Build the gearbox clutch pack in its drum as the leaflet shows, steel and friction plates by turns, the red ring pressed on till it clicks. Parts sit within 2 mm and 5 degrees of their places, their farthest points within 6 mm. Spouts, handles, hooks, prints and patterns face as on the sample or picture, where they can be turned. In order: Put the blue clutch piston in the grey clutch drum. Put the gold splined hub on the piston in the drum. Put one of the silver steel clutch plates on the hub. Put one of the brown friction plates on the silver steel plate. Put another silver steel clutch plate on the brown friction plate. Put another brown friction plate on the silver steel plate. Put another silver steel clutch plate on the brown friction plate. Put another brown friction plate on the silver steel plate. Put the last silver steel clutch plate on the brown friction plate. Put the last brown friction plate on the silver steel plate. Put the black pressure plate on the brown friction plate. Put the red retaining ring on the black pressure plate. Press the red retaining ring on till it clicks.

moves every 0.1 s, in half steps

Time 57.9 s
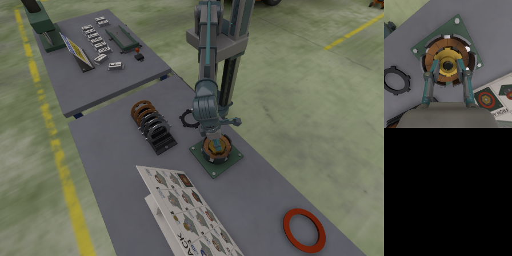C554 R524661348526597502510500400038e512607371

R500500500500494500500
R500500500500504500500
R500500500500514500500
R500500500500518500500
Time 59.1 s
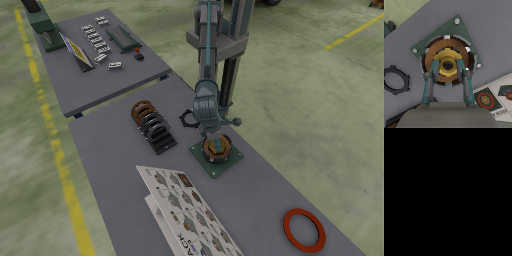C554 R525661347526597502510500401038e512608371

R500500500
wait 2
R500500500500500500510
R500500500500500500509
hold
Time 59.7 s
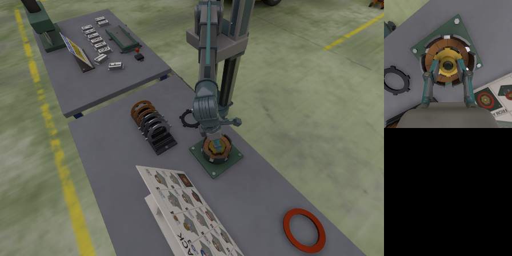C554 R525661347526597502510500401044e512607371

hold
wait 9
R500490500
R500480500
R500472500
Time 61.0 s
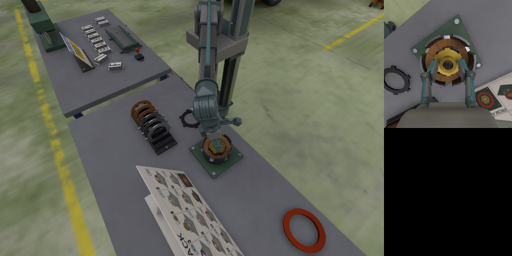C554 R525660347526597502510500401047e512607371

R500472500
R500480500
R500488500
hold
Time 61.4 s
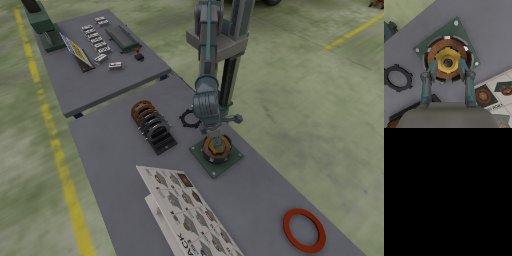C554 R525656347526597502510500401047e512603371

hold
hold
R500502500500500509530
R502502499499500516500
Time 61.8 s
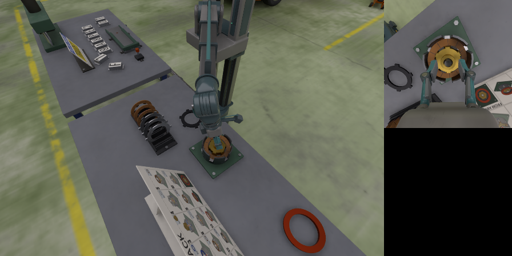C554 R524656347524597502510500401047e512603371

R502504499498500529500
R502504499498502538500
R502504499497502537500
R504502500496500530500
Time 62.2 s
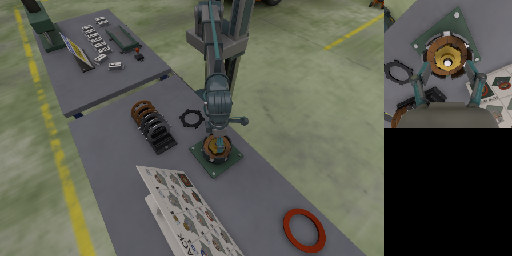C554 R525657347506600501509500400077e521602371

R502500499498500519500
hold
hold
hold
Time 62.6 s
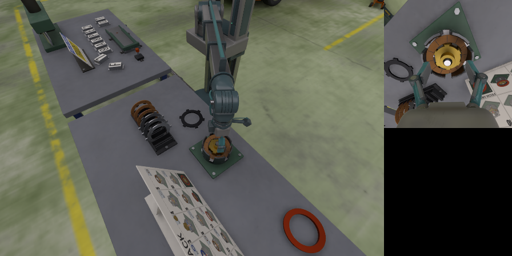C554 R525657347500600500510500400077e525602372

hold
R500510500
R500522500
R499532503
R499536503
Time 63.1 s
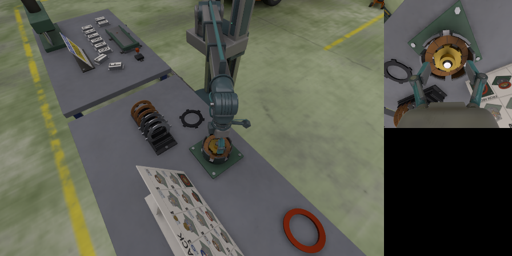C554 R525660347500600500510500400077e525604372

R499530503
R501524502
R501516502
R499512503
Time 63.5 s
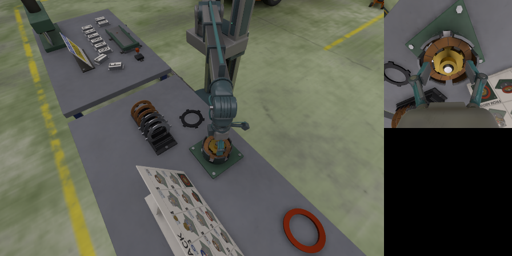C554 R525663347500600500510500400077e525608372

R500510504
R500510504
R500510504498500501500
hold
